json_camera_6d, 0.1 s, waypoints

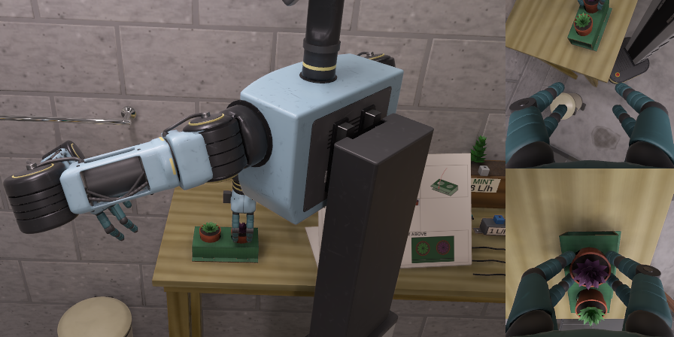R -28 166 1391, -4 86 52, 1 52 -86, 40, tips 19 -27 131, 19 29 131, -19 30 131, -19 -29 131. L -308 121 1233, 39 62 68, 34 59 -73, 70, tips 19 43 131, 19 -43 131, -19 -43 131, -19 43 131. Base. Camera 927, 4 -85 -52
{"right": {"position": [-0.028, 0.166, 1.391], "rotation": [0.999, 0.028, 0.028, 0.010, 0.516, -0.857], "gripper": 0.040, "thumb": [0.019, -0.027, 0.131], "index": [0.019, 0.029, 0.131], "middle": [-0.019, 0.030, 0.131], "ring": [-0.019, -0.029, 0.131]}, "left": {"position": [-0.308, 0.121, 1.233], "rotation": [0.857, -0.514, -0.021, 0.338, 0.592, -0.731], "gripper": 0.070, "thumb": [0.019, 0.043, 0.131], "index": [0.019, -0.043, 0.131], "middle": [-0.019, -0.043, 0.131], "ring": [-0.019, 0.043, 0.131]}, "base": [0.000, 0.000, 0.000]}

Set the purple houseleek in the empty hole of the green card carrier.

{"right": {"position": [-0.027, 0.165, 1.390], "rotation": [0.999, 0.029, 0.029, 0.010, 0.516, -0.857], "gripper": 0.025, "thumb": [0.019, -0.021, 0.130], "index": [0.020, 0.019, 0.129], "middle": [-0.018, 0.020, 0.129], "ring": [-0.018, -0.019, 0.129]}, "left": {"position": [-0.308, 0.121, 1.233], "rotation": [0.857, -0.514, -0.020, 0.338, 0.592, -0.732], "gripper": 0.070, "thumb": [0.019, 0.043, 0.131], "index": [0.019, -0.043, 0.131], "middle": [-0.019, -0.043, 0.131], "ring": [-0.019, 0.043, 0.131]}, "base": [0.000, 0.000, 0.000]}
